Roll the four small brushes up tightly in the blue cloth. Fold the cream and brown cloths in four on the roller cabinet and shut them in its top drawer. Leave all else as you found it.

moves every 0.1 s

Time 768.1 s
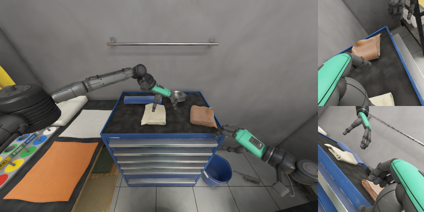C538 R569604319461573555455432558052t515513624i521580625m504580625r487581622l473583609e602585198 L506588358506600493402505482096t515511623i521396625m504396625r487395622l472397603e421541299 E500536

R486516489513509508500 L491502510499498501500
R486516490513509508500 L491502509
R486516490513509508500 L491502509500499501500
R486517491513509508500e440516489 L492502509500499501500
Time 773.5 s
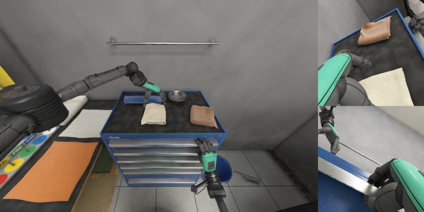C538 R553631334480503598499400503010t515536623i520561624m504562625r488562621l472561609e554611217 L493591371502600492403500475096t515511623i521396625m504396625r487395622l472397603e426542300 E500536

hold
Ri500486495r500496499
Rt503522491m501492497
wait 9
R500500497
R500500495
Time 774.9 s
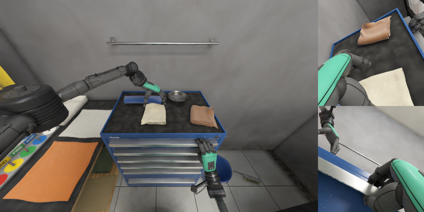C538 R553631334480502598499400502010t515536623i521561624m504561625r488562622l472561609e554611218 L493591371502600492403500475096t515511623i521396625m504396625r487395622l472397603e426542300 E500536

R500500493
R500500491
R500500490
R500500488
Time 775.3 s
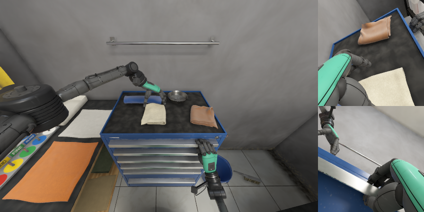C538 R553631332480503598499400502011t515536623i521561625m504562625r487562622l472561609e554611216 L493591371502600492403500475096t515511623i521396625m504396625r487395622l472397603e426542300 E500536

R500500486
R500500485499499501500
R500500485
R500500487t503522491r500495498l501497499
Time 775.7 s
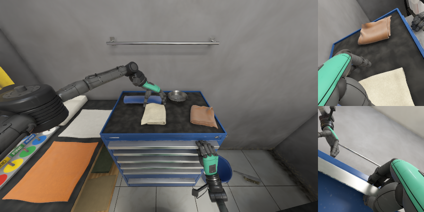C538 R553631329479502598499400502010t515536623i521561625m504562625r487562622l472561609e554610214 L493591371502600492403500475096t515511623i521396625m504396625r487395622l472397603e426542300 E500536

R500500488e502497489
R500500490
R500500493
hold
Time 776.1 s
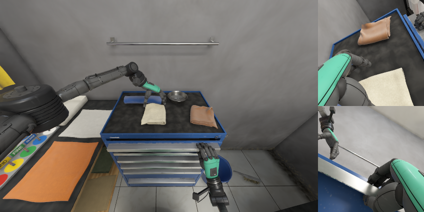C538 R553631327479502598499400502010t515536623i521561625m504561625r487561621l472560609e554610212 L493591371502600492403500475096t515511623i521396625m504396625r487395622l472397603e426542300 E500536

hold
hold
R500500493t503523490i500487495r501497499l500499500
R500500486
R500500480
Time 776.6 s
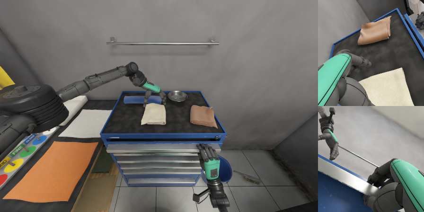C538 R553631325479502598499400502010t515536623i522561625m504561625r488562621l472561609e554609210 L493591371502600492403500475096t515511623i521396625m504396625r487395622l472397603e426542300 E500536

R500500478499500500500
R500501478
R500501478
R500501479499500501500
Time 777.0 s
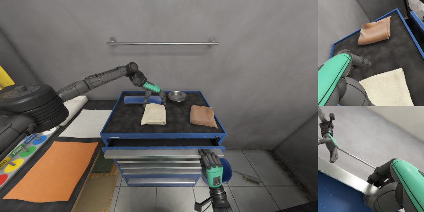C538 R553631317479502598499400501010t516537623i522561625m504561625r488562621l472561609e553608205 L493591371502600492403500475096t515511623i521396625m504396625r487395622l472397603e426542300 E500536

R500501479
R500501479499500500500
R500501478
R501501478499500500500
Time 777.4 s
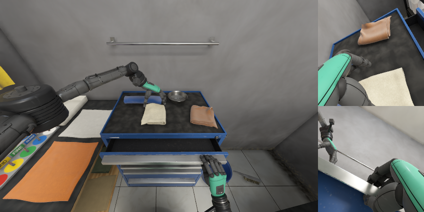C538 R553631310480501598498400501009t516537622i522561625m504562625r488562621l472561609e551605200 L493591371502600492403500475096t515511623i521396625m504396625r487395622l472397603e426542300 E500536

R501501478
R500501478
R500501478499500500500
R501501478
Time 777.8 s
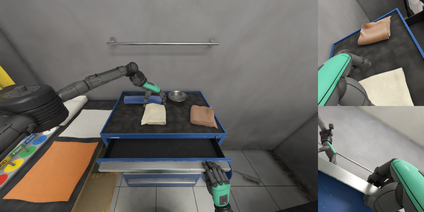C538 R553631302480500598498400500009t516537622i522561625m504561625r488562621l472561609e550603195 L493591371502600492403500475096t515511623i521396625m504396625r487395622l472397603e426542300 E500536

R501501478
R501501478499500501500
R501501478
R501502479500500500500
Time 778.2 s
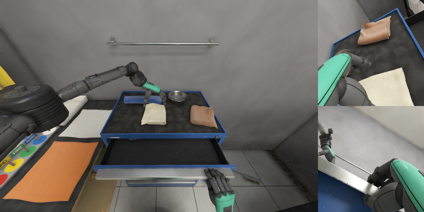C538 R553631295480500598499400499009t516537622i522561625m504562625r488562621l472561609e549600191 L493591371502600492403500475096t515511623i521396625m504396625r487395622l472397603e426542300 E500536

R501502479
R501502478
R501501478
R501502478
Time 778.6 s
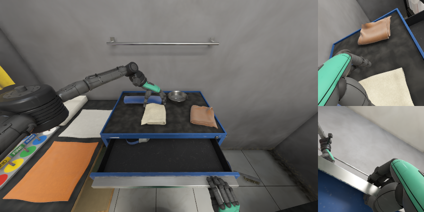C538 R553631287480499598498400498009t516538622i522561625m504562625r488562621l472561609e548598187 L493591371502600492403500475096t515511623i521396625m504396625r487395622l472397603e426542300 E500536

R501502478
R501502478
R501502478
R501502482499500500500
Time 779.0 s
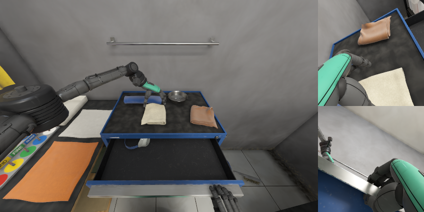C538 R553631280480498598498400498009t516538622i522562625m504562625r488562621l472561609e547595183 L493591371502600492403500475096t515511623i521396625m504396625r487395622l472397603e426542300 E500536

R501502488
hold
hold
hold
R500500500500500500500
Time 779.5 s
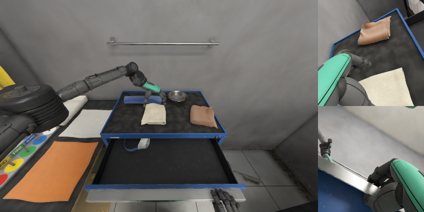C538 R553631277480498598498400497008t516538622i522562625m504562625r488562621l472561609e546594183 L493591371502600492403500475096t515511623i521396625m504396625r487395622l472397603e426542300 E500536

hold
hold
hold
R500500500500500500500
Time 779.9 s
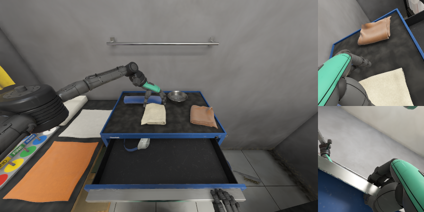C538 R553631278480497598498400496007t516539622i522561624m504561625r488561621l472561609e546595183 L493591371502600492403500475096t515511623i521396625m504396625r487395622l472397603e426542300 E500536

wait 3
Rt501514495i499491497m500495498r500498499
Rt500504499i500497500m500498500r500499500l500499500
Rt500499500i500501500m500501500r500501500l500501500
Rt500499500i500501500m500501500r500502500l500502500
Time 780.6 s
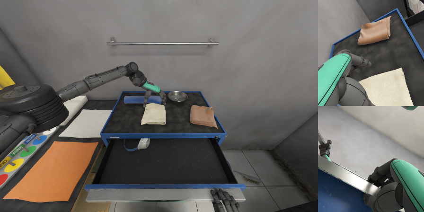C538 R553631278480496598497400495010t516537622i522562625m504562625r488562621l472561609e546595184 L493591371502600492403500475096t515511623i521396625m504396625r487395622l472397603e426542301 E500536

Rt500499500i500502500m500502500r500502500l500503500
Rt500499500i500502500m500502500r500503500l500503500
Rt500492501i500507500m500507500r500507500l500508500
Rt500483502i500513500m500512500r500513500l499514500
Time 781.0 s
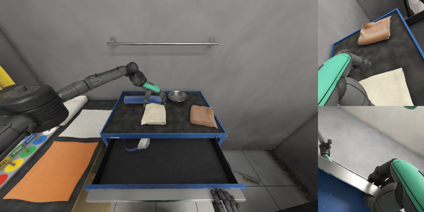C538 R553631278480497598498400496016t516534622i522566625m504565625r488566621l473566609e546595183 L493591371502600492403500475096t515511623i521396625m504396625r487395622l472397603e426542300 E500536

Rt499481502i499514500m500514500r500514500l500515500
Ri499509500
Rt499493500l500505500
Rt500497500l500502500
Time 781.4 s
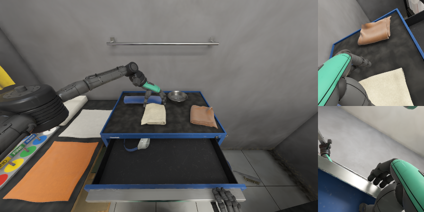C538 R553631278480497598498400496047t515516624i521579625m504579625r488579621l472581609e546595183 L493591371502600492403500475096t515511623i521396625m504396625r487395622l472397603e426542300 E500536

hold
hold
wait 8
R501500493497500500500e503494492 L500501500t500499500i500501500m500501500r500501500l500501500
R502500487493499501500e506487484 L500502500500501500500
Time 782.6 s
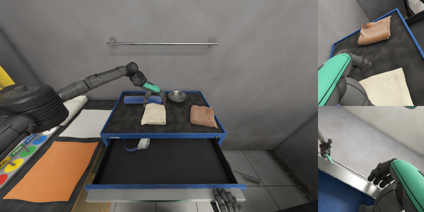C538 R553631276480499598498400499049t515515624i521579625m504579625r488580621l472582609e547594182 L493592371502600492403500475096t515510623i521397625m504396625r487396622l472398603e426542300 E500536

R503499483493499501500e506484482 L501502500
R502498485495500501500e504486485 L501502500500501500500
R502498486495500501500 L501503501
R502496488495500500500 L500503501500501500500
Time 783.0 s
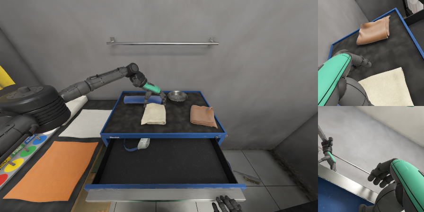C538 R554630270479507597499400507049t515515624i521579625m504579625r488580621l472582609e548588176 L493593372502600492403500476096t515510623i521397625m504397625r487396622l472398603e427543301 E500536

R503491490495500500500 L500502501
R504486493494500499500 L500502500500501500500
R504480496493499499500e503476482 L500503500
R505476498492499498500e505473481 L500503501500501500500
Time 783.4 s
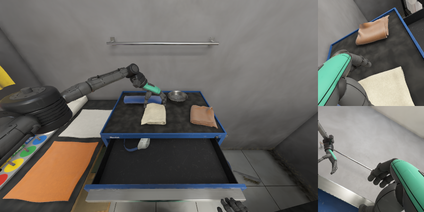C538 R555624268478517596498401516049t515515624i521579625m504579625r488580621l472582609e548580170 L493594372502600492403500477096t515510623i521397625m504397625r487396622l472398603e427543301 E500536

R505473500493499498500e500473483 L501503501500501500500
R505473502493500498500e474479492 L501503501500501500500
R504475505493500499500e457487501 L500502501500501500500
R503484505494500499500e464494505 L500502500500501500500
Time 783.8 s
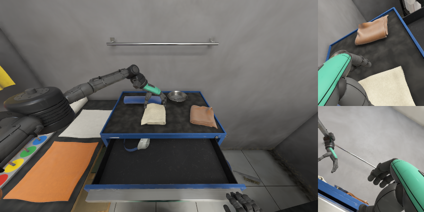C538 R557615269478527594495404527049t515515624i521579625m504579625r488580621l472582609e540572166 L493595372502600492402500479096t515510623i521397625m504397625r487396622l472398603e429544301 E500536

R502493503e483498503 L500502500
hold
L501500500
hold
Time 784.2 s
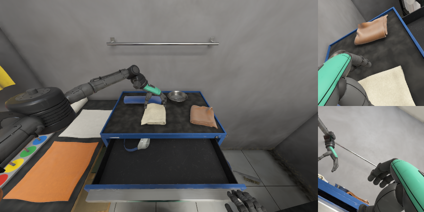C538 R557614269478529593495404528049t515515624i521579625m504579625r488580621l472582609e536571167 L493595372502600491402500479096t515510623i521397625m504397625r487396622l472398603e429544301 E500536

hold
R501498511e510504499 L499501500
R503496523e521509499 L499501500500501500500
R505495530499499499500e527512500 L500502501
